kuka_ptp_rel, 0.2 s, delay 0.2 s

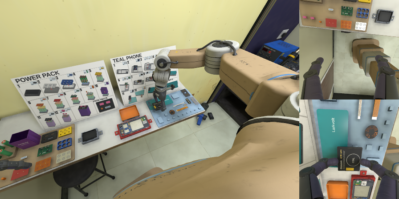R joints 79 35 -97 77 -74 -7 -40, 430 -308 48, 1 0 -100, -99 14 -1, 48, tips 0 -33 132, 0 32 133. L joints 132 43 -129 124 -67 19 -105, 329 308 235, 0 0 -100, 0 -100 0, 126, tips 0 75 146, 0 -74 147. Torso joints 553. Base. Head -30 50. Camera 85 -39 619, 55 -33 -77, -51 -86 0

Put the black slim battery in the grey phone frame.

R: PTP_REL {A1 1.37, A2 -7.61, A3 -3.78, A4 1.02, A5 1.80, A6 0.63, A7 8.85}
R: GRIP(33.4)
L: PTP_REL {A1 0.08, A2 0.01, A3 0.02, A4 0.01, A5 -0.04, A6 0.08, A7 0.00}
